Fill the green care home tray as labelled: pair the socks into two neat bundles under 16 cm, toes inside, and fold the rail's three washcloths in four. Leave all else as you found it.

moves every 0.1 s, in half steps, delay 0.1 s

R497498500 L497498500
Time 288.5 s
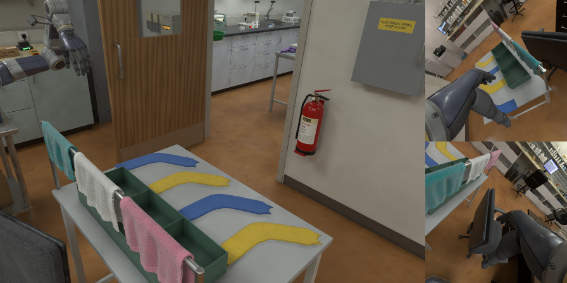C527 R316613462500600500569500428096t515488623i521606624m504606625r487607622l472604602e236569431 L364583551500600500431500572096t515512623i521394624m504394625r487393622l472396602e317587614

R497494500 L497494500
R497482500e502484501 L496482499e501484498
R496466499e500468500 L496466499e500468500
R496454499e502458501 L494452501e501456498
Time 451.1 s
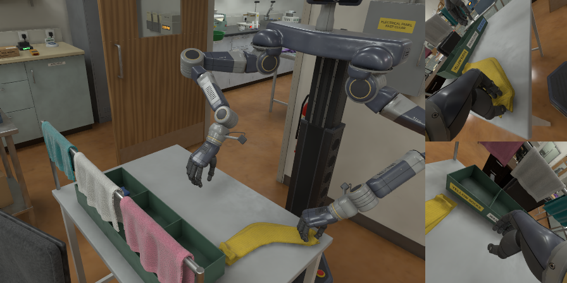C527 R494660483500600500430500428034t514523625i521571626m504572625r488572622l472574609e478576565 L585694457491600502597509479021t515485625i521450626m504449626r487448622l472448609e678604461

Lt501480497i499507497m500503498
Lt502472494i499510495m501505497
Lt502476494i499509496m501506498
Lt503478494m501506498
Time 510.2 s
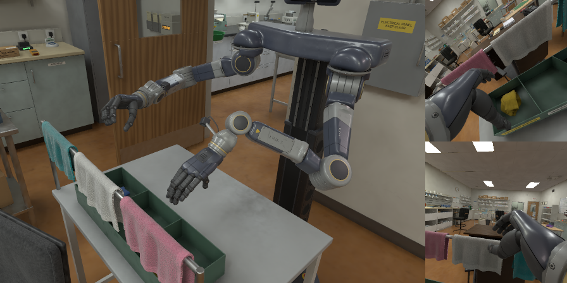C527 R428602472500552415435435461034t514523625i521571626m504572625r488572622l472574609e467600600 L484635433481598496572517567096t515517621i521390621m504389623r487389619l472392599e585621442

R511480496478498456500
R509476494476498449500
R508472496473498440500
R507470498469498434500
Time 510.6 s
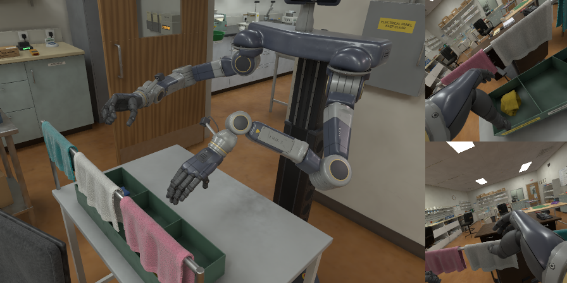C527 R430597470516535408417455468034t514523625i521571626m504572625r488572622l472574609e467600600 L484635433481598496572517567096t515517621i521390621m504389623r487389619l472392599e585621442

R504468498467498428500
R500464500463496422500
R495464504462496417500
R488466506459496412500e495490494
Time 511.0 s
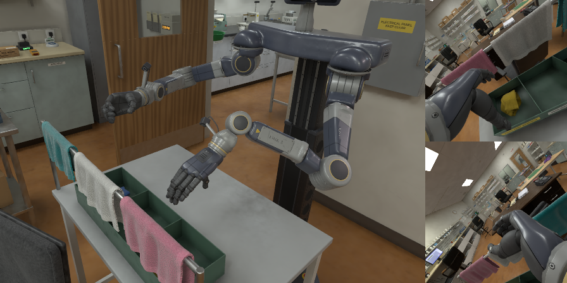C527 R431589470528498404404498472034t514523625i521571626m504572625r488572622l472574609e467600599 L484635433481598496572517567096t515517621i521390621m504389623r487389619l472392599e585621442

R485468506457496408500e492488494
R478470509456496402500e494492495
R474476511454494398500e496496492
R470482513452494397500e496498492
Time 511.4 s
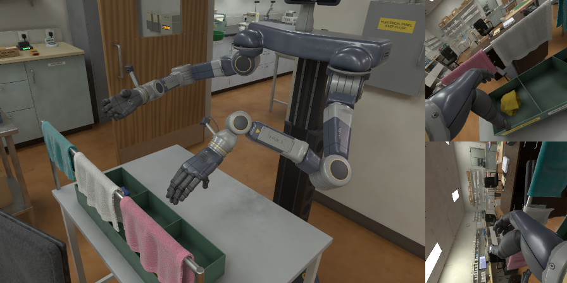C527 R426581472513453413423551461034t514523625i521571626m504572625r488572622l472574609e466598599 L484635433481598496572517567096t515517621i521390621m504389623r487389619l472392599e585621442

R466490512450494387500e496498492
R466498512450494387500
R469508512450496390500
R473516510450496390500
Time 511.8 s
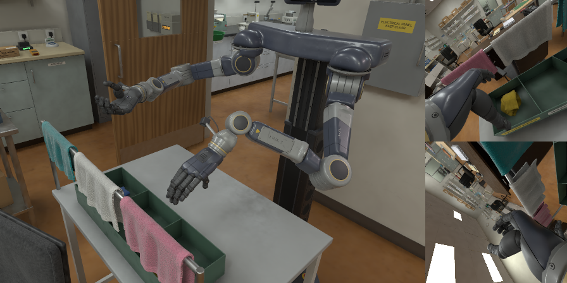C527 R417578475467432434479573435034t514523625i521571626m504572625r488572622l472574609e466598598 L484635433481598496572517567096t515517621i521390621m504389623r487389619l472392599e585621442

R478522506450494390500
R484526505450496390500
R492532501449496392500
R498532496450498393500
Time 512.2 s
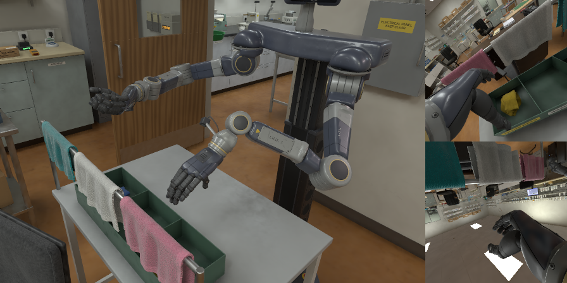C527 R409584477420461454532537413034t514523625i521571626m504572625r488572622l472574609e465597597 L484635433481598496572517567096t515517621i521390621m504389623r487389619l472392599e585621442

R504532495454498395500
R510530493453498400500e496492495
R516528492455500404500e496494495
R520524490458500406500e496496492
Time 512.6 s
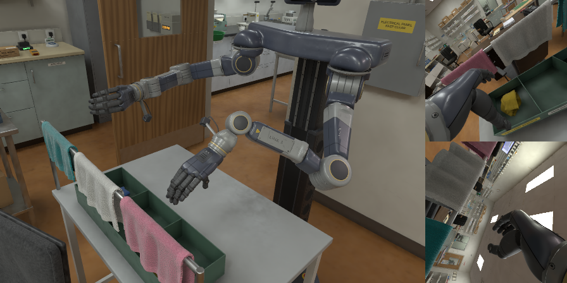C527 R409593476411515457538474411034t514523625i521571626m504572625r488572622l472574609e465596596 L484635433481598496572517567096t515517621i521390621m504389623r487389619l472392599e585621442

R524520488460500410500
R524514488464500415500
R526510489467502420500
R526506489470502427500
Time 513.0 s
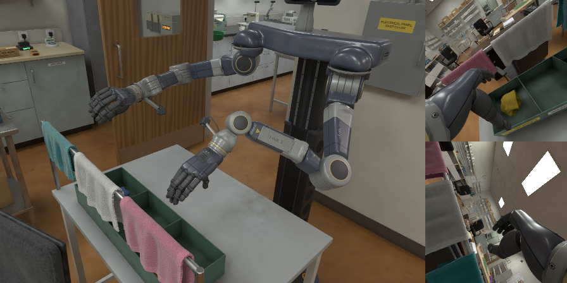C527 R414600473440558445499431428034t514523625i521571626m504572625r488572622l472574609e464595596 L484635433481598496572517567096t515517621i521390621m504389623r487389619l472392599e585621442

R526504489472502434500e498498493
R523502490476502439500e496496495
R522500491478502446500e496496495
R518498493482502454500e496494495
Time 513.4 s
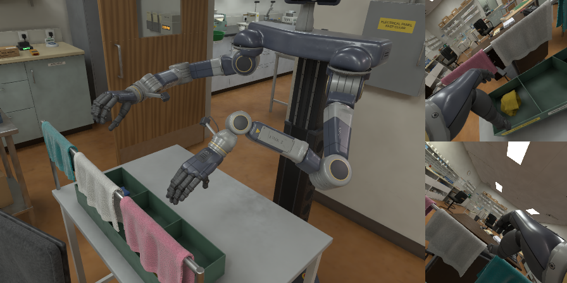C527 R420602470468568434465427441034t514523625i521571626m504572625r488572622l472574609e464595595 L484635433481598496572517567096t515517621i521390621m504389623r487389619l472392599e585621442

R515496494486502462500e498496496
R514496495487502470500e498498496
R510498497491502478500e498500496
R508498499495500486500
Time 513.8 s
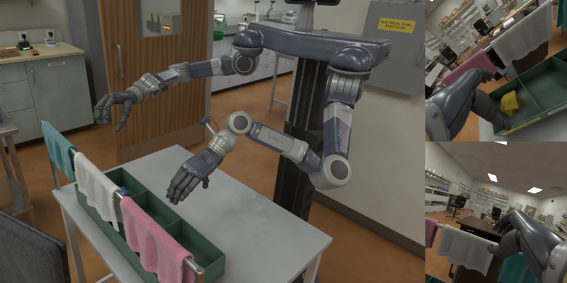C527 R423601469487566426443434451034t514523625i521571626m504572625r488572622l472574609e464595595 L484635433481598496572517567096t515517621i521390621m504389623r487389619l472392599e585621442

R506498499498500493500
hold
hold
hold
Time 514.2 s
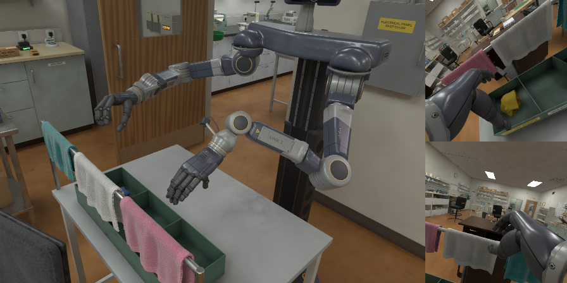C527 R424601468492565425439437452034t514523625i521571626m504572625r488572622l472574609e464595595 L484635433481598496572517567096t515517621i521390621m504389623r487389619l472392599e585621442

Li500501501
Lt500498501i500502501m500501500r500501500
Lt500497502i500503502m500503501r500502501l500501501
Lt500496502i500504502m500504502r500503502l500503502
Lr500504502l500504503
hold
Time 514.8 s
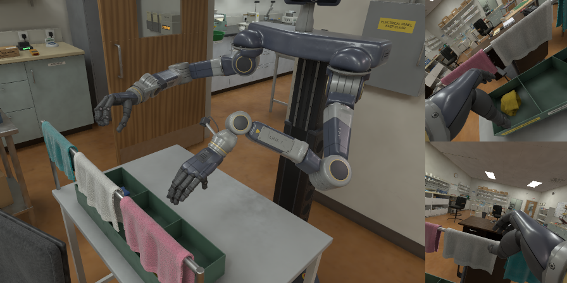C527 R424601468492565425439437452034t514523625i521571626m504572625r488572622l472574609e464595595 L484635433481598496572517567096t515514622i521393624m504392625r487391621l472394601e585621442

Ll500501501
hold
Rt501498500i500502500m500502500r500502500l500502500 Lt500497501i500506501m500504500r500504500l500502501
R503498500t501495500i500504500m500504500r500505500l500505500 L500496500500500503500t500488501i500516501m500512500r500512500l500509505
R501496498501500498500l500504500 L497490500t500489501i500515501m500512500r500513500
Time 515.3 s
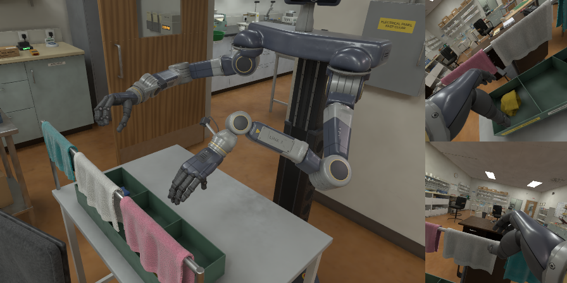C527 R424601468492565425439437452038t515521625i521573626m504574625r488574622l472576609e463595595 L484634433480598496572518567093t515508624i521403625m504398625r488399621l472399604e585621442

R500494497504500498500t500497500 L494478501t500487500i500512500m500512500r500512500l500507503
R496494495506500499500 L489468502502500501500t500488500i500512500m500512500r500512500l501510503
R494496491510502497500 L482458501502500504500t500487500i500511500m500512500r500512500l500512502
R492494487512502497500 L477448500502500504500t500487500i500505500m500512500r500512500l500512501
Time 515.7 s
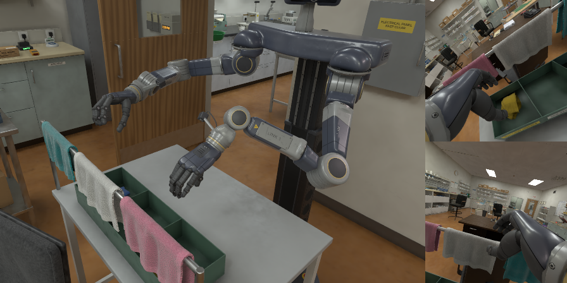C527 R423601467492568427438439450043t515518625i521575626m504576625r488576622l472578609e462591594 L482629433479598497572518567063t515494624i521418625m504413625r488413621l473412610e583619441

R492494484512502497500 L474444498502500504500t500491500i500505500m500505500r500505500
R490494487512502497500 L470444497502500504500t500497500m500505500r500504500l500502499e466458489
R491494486515502496500 L466446495502500507500t500502500i500501500m500501500l500501499e467458490
R489494484515502496500 L465448494502500507500t500497500i500502500m500503500r500502500
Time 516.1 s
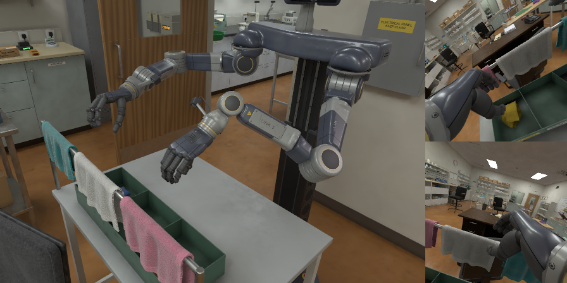C527 R420600464494575434435447446043t515518625i521575626m504576625r488576622l472578609e459581590 L475618432476597498571519567046t515484624i521424626m504422625r488422621l473421609e576611439

R489496484514502495500e494446465 L465458494504500505500t500498500i500501500e479480502
R488496486512502497500e496450465 L464464491502500504500t500495500i500503500e470470503
R488496486514502498500e498462466 L464470491502500504500t500499500i501500500
R489496484515500496500e497474458 L463474490501500506500i500499500
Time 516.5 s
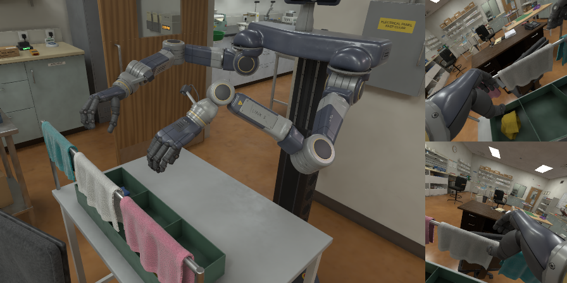C527 R417600461495582443433455441043t515518625i521575626m504576625r488576622l472578609e458570583 L466609431473596500571520568042t515481624i521426626m504424625r488423621l473422609e569604439

R489498484516500495500 L457480488501500506500t500501500
R489498484516500495500 L452484484502500504500
R488502483516502495500 L449488482503502502500
R488502483514502495500 L447488480502502504500
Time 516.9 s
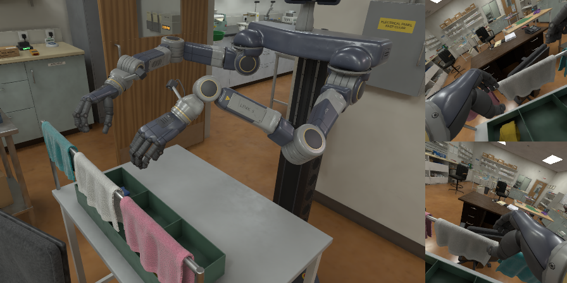C527 R414601457499589454431466436043t515518625i521575626m504576625r488576622l472578609e458565573 L454605427470595503571520568043t515482624i521424626m504424625r488423621l473422609e560596442

R489504484514500495500 L451488478502500504500
R488508486516500495500 L455490476
R489510484515500496500 L464494478502500504500
R489512484512500497500 L473500480
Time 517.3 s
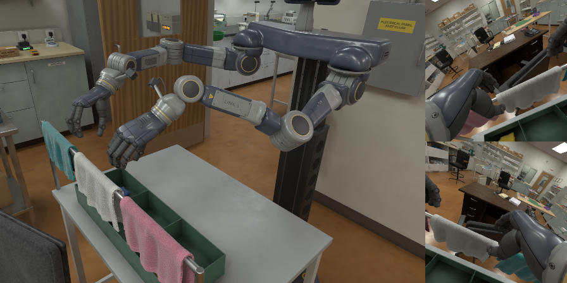C527 R411602455502593464430476433043t515518625i521575626m504576625r488576622l472578609e458565566 L444603422469595504571520568043t515482624i521424626m504424625r488423621l473422609e554590445

R489522484 L482512481
R490530487 L488526486
R492532491e504518475 L493532490
R495526494 L495530494
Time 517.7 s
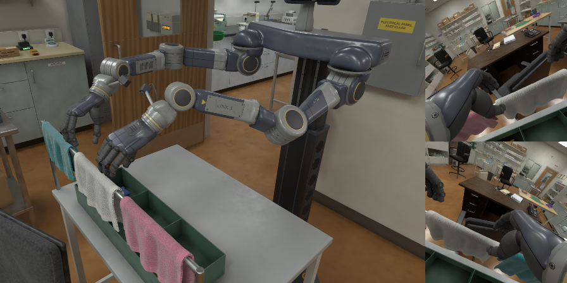C527 R408608451504594467430479432043t515518625i521575626m504576625r488576622l472578609e459568558 L439607419468595505571521568043t515482624i521424626m504424625r488423621l473422609e550587448

R498516496 L500520497
R502508497 L503510500
R503502500 L504504501
hold
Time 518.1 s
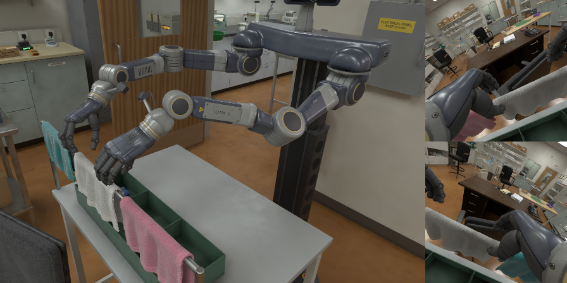C527 R407612450504594467430479432043t515518625i521575626m504576625r488576622l472578609e459570556 L438611418467594505571521568043t515482624i521424626m504424625r488423621l473422609e549589449

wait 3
R504498501
L507498500
hold
hold
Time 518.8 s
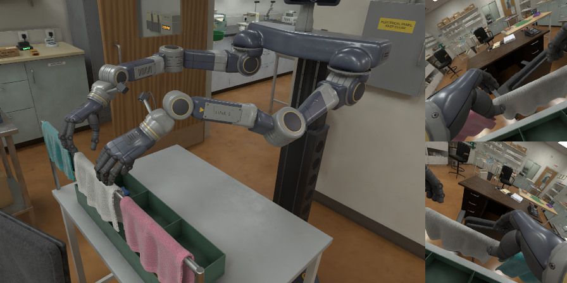C527 R407612450503594467430479432043t515518625i521575626m504576625r488576622l472578609e459570556 L439611418467594504570521568043t515482624i521424626m504424625r488423621l473422609e549589449

hold
R504504501 L504504501
R503508500 L503510500
R501516498 L501516498
R500520497 L501520498
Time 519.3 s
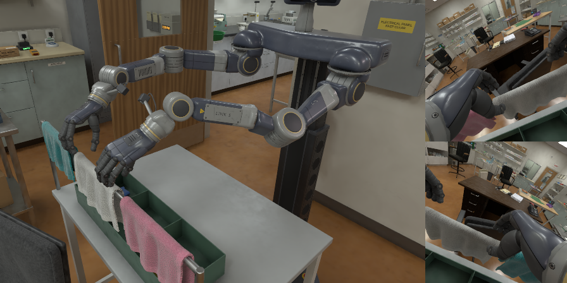C527 R407613450503594467430479432043t515518625i521575626m504576625r488576622l472578609e459571555 L439613418468594504570521568043t515482624i521424626m504424625r488423621l473422609e549590449

R501524498 L500522497
R501522498 L500522497
R500522497 L500522500
R501522498 L501522498
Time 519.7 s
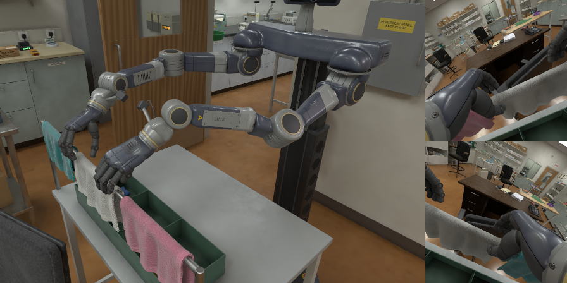C527 R405619449503594467429479432043t515518625i521575626m504576625r488576622l472578609e460575554 L438618417468594505570521568043t515482624i521424626m504424625r488423621l473422609e549592451

R501516498 L501518498
R501510498 L503512500
hold
hold
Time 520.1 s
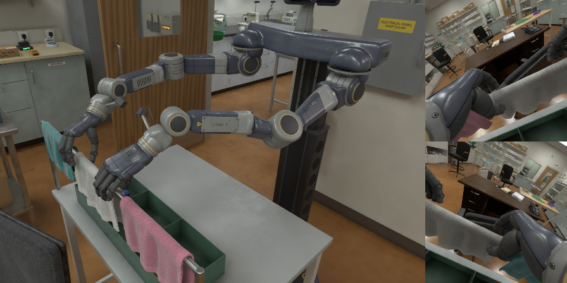C527 R405622449503594467430479432043t515518625i521575626m504576625r488576622l472578609e460577553 L437622416468595505571521568043t515482624i521424626m504424625r488423621l473422609e548592451

hold
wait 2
R505496504
hold
hold
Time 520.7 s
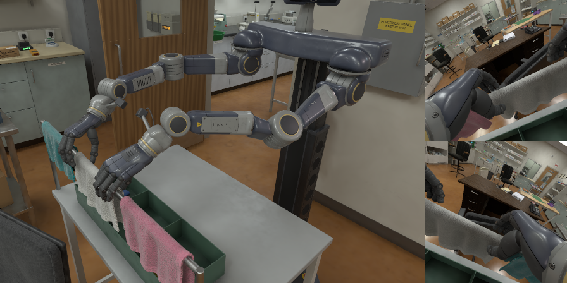C527 R405622449503594467430479432043t515518625i521575626m504576625r488576622l472578609e460577553 L437622416468594505570521568043t515482624i521424626m504424625r488423621l473422609e548592451

hold
Rt500507500i500494500m500495500r500495500l500495500 Lt500495500i500505500m500505500r500505500l500506500
hold
Rt500506500i500494500m500495500r500494500l500495500 Lt500495500i500506500m500505500r500505500l500506500
R504498501t500505500i500494500m500495500r500494500l500495500 Lt500496500i500506500m500505500r500505500l500506500
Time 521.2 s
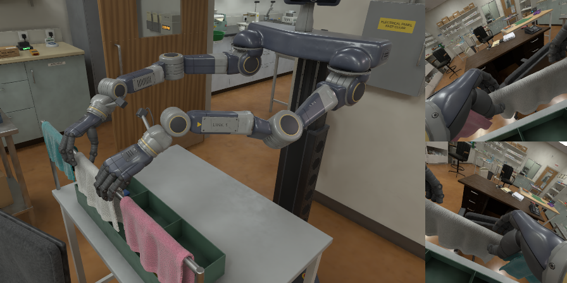C527 R405622449503594467430479432034t515523625i521571626m504572625r488573622l472574609e460577553 L437622416467594504570521568036t515479624i521428626m504428625r488427621l473426609e548592451

Rt500505500i500494500m500495500r500494500l500495500 Lt500496500i500506500m500505500r500505500
Rt500505500i500493500m500495500r500494500l500495500 Lt500496500i500506500m500505500r500505500l500505500
Rt500506500i500493500m500495500r500494500l500495500 Lt500495500i500506500m500505500r500505500l500505500
Rt500506499i500493499m500495500r500494500l501495500 Lt500495500i500506500m500506500r500505500
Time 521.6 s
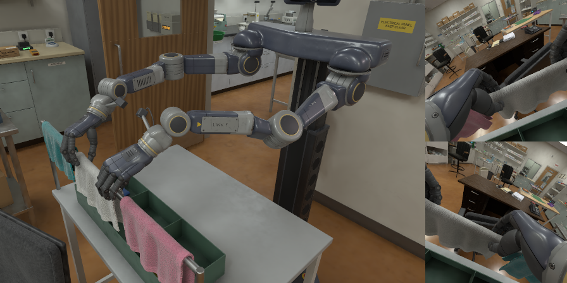C527 R405622449503594467430479432023t515527625i521564626m504566625r488565622l472568609e460577553 L437622416467594504570521568025t515474625i521435626m504434626r488433621l473433609e548592451

Ri500492499m500495500r500494500l501495500 Lt500495500i500507500m500506500r500505500l500504500
Rt500503499i500491499m500494500r500494499l500495500 Lt500494499i500509499m500506499r500505500l500504500
Ri500497499m500494499r500493499l500495500 Lt500493499i500504498m500507499r500505500l500504500
Rm500493499r500493499l500495500 Lt500497499i500503498m500507499r500506500l500504500
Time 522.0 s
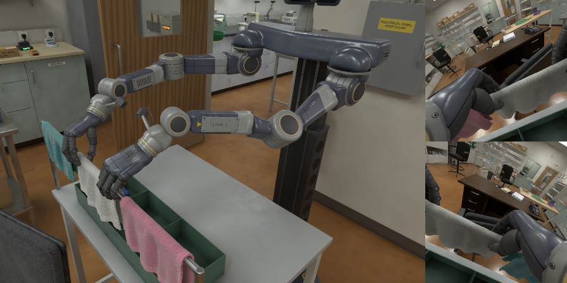C527 R405622449503594467430479432020t515526625i521560627m504561626r487560622l473562609e460577553 L437622416467594504570521568019t515472625i521438627m504438626r488438622l472438609e548592451

Rm501493499r500493499l500495500 Lt500494498i500507498m500503498r500508499l500506500
Rt500508499i500495499m501498499r501497499l500495500 Lt501487497i500511498m501504498r500508499
Rt501515497i500492498m501496498r501496498 Lt501481495i499514497m501506497r501505498l501500500
Rt502521494i499488496m500494496r501495498 Lt502478494i499514496r501506498l501501500
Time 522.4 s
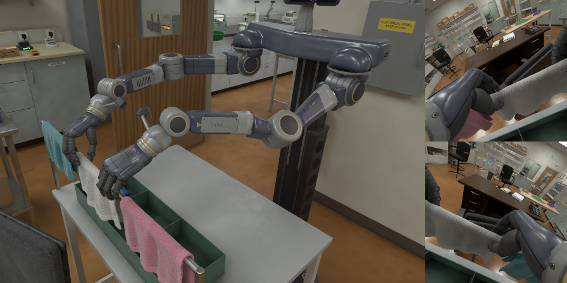C527 R405622449503594467430479432019t515525625i521559626m504559627r487558623l472555609e460576553 L437622416467594504571521567018t515472625i522440626m504439626r487442623l472443609e548592451

Rt502523493i499487496m500493497 Lm500506497
Li499514495m500507497l500501500
Ll500501500
hold
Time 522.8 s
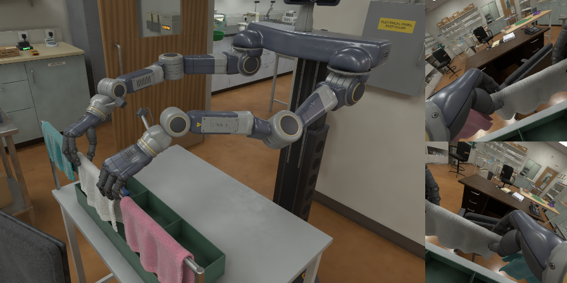C527 R405622449503594467430479432017t515527625i522559626m504559626r487558623l472555610e460577553 L437622416467594504571521567017t515471625i521440627m504439626r487442623l473443609e548592451

Ll500502499
hold
hold
Ll500501500
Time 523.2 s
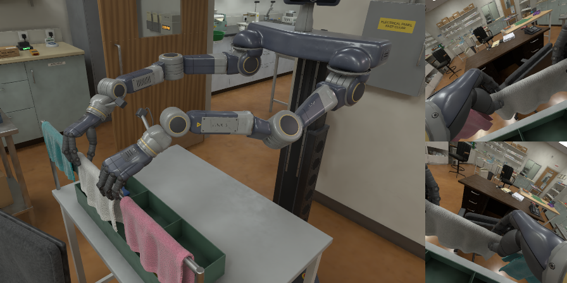C527 R405622449503594467430479432017t515527625i522559626m504559626r487558623l472555610e460577553 L437622416467594504571521567017t515471625i521440627m504439626r487442623l472443609e548592451

hold
hold
hold
R508498503
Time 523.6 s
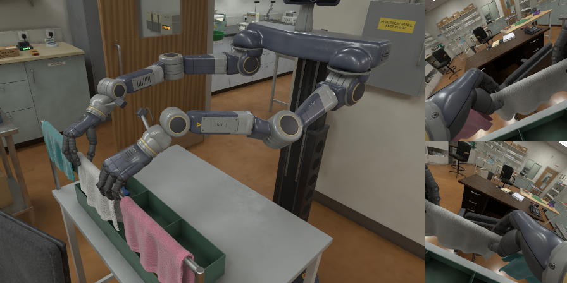C527 R405622449503594467430479432017t515527625i522559626m504559626r487558623l472555610e460577553 L437622416467594504571521567017t515471625i521440627m504439626r487442623l472443609e548592451

R508496503 L508498506
R508494503 L508496506
R509492504t502522494 L508494506
L508492506
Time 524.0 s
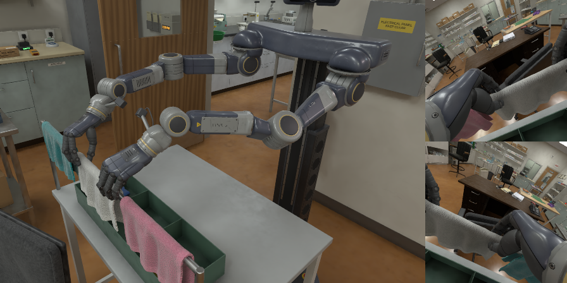C527 R405622449503594467430479432017t515527625i522559627m504559626r487558623l472555610e460576554 L437622416468594505571521567017t515471625i521440627m504439626r487442623l472443609e549592451

R509490504l501498499 L510490507
R509488504t502523493i499487495
R509486504m501492496 L510488507t502478493i499515495
R509484504l500499500 L510486507
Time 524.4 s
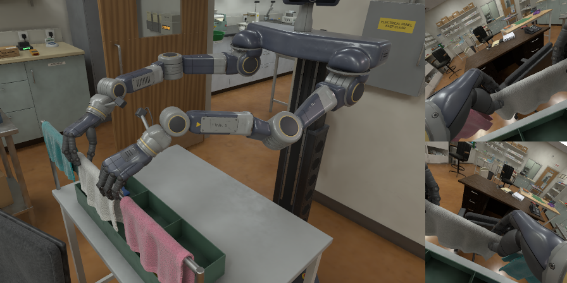C527 R405622449504595468430479432017t515527625i522559627m504559626r487558623l472555609e460576554 L437622416468595505571521568017t515472625i521440627m504439626r487442623l472443609e549592451

R511482506m500492497 L510484507
L511482508
R511480506l501498499 L511480508
R511478506
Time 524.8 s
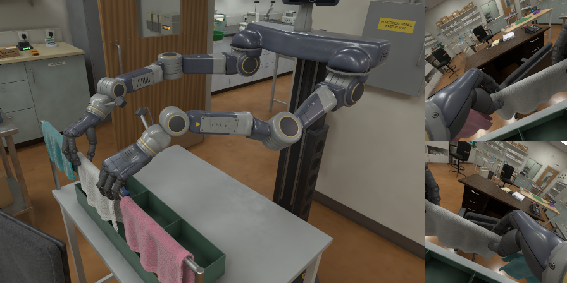C527 R405622449504595468430480432017t515527625i522559626m503559627r487558623l472555610e459576554 L437622416468595505571520568017t515471625i521440627m504439626r487442623l472443609e549592451

R511476506 L511478508
Rl500499500 L511476508
R512476507 L511476508t501481495i499513496
R512476507t502522494 L511476508t501485496i500511497m501505498
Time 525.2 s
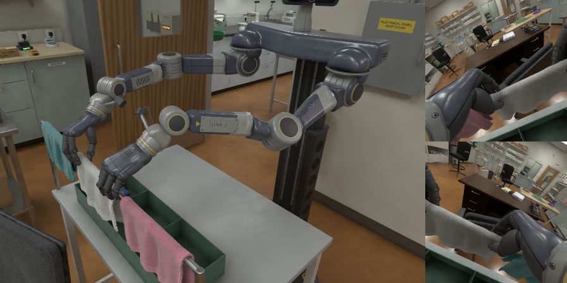C527 R405621449504595468430480432018t515527625i522559626m503559627r487558623l472555609e459575555 L437621416468595505571520568017t515472625i521440627m504439626r487442623l472443609e549592450

R511476506t501516496i499489497m501493497r501494498 L511478508t501484496m501506498e496482499
R511476506t501513497i499491497m501494497r501494498 L511484508t502482495i500510496l500501500e494484501
R508488506t501512497i499493498m501494497l500499500 L510496503t501487496i499508497m500505498
Rt500508498i499496499 L504502501t501489496i499508497
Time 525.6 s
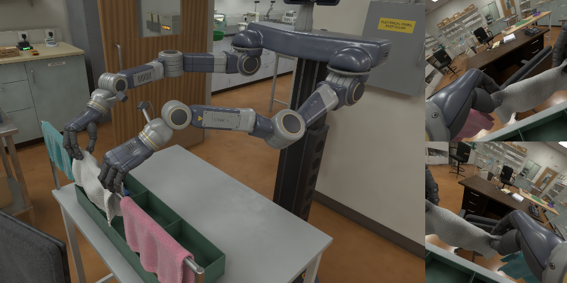C527 R406617450503594467430478432005t516535624i521553625m504557626r487556623l472554609e459574555 L438617417467594504571522568004t515463623i522446625m504443625r487446622l472444609e550591449

R501502498 Lt501488496m500504499l500501500
Rt500510497i500494498m500496499r500497499l500499500 L501500498t502487496i499509497r500501500
R503498502t501511497i500493498m500496499e500496493 L504496501t502486495i499510496m500503499
R505496504t501513496i500492497m500495499e502494491 Lm500504498l500501500
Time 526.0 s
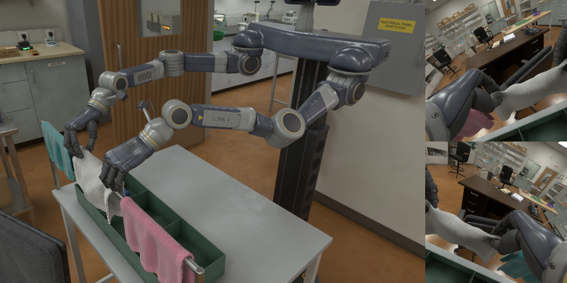C527 R406617450503594467430479432004t515535624i521553625m504555625r488554622l472553609e459574554 L438617417467594504571521568002t515463623i521446625m504445625r488448621l472445609e549590450

Rt501514495i499491497r500498499l500499500 L506496502i499511496r500501500
R506496502t501516495m501494498 L506494502
R506494502i499490496 L506492502t502486495l500501500
Rt501517494l500499500 Lr500501500
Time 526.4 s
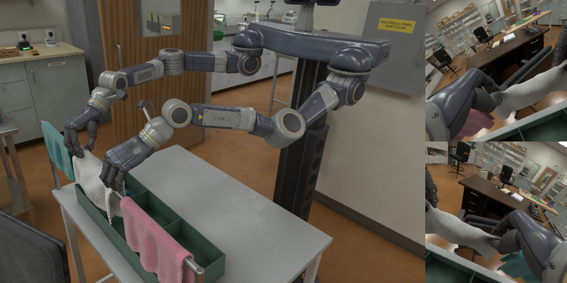C527 R406616450503594467430479432003t516535624i521553626m504554625r487553621l473552609e459573555 L438617417468595505570521568002t515463623i521446626m504445625r488449621l473446609e549590449

Ri499489496m500494497 Lt502485495
Ll500501500
Rl500499500 Lr500501499
hold
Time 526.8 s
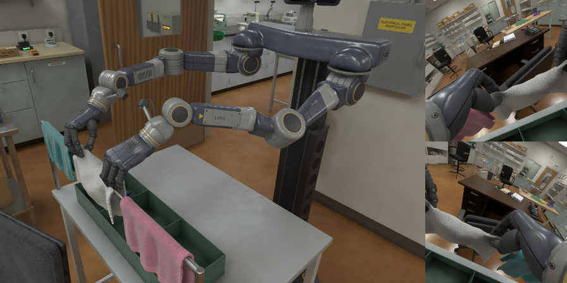C527 R406616450503594467430479432003t516536624i521553626m504554625r488552621l473551609e459572555 L438616417468594504570521568002t515462624i521446626m504445625r488450621l473447609e549590449

Rt501517494 Lr500501500l500501500
Rl500499500
hold
Ll500501500
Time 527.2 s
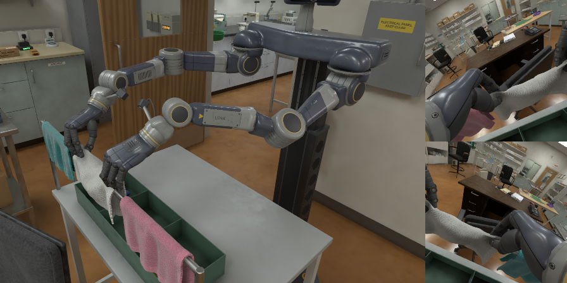C527 R406616450503594467430479432003t516536624i521553626m504554625r488552621l473550609e459572555 L438616417467594504570521568002t515462624i521446626m504445625r488451621l473448609e549590449

Rl500499499 Lr500501500
hold
Ll500501500
Re502520491 Lr500501500e494496505
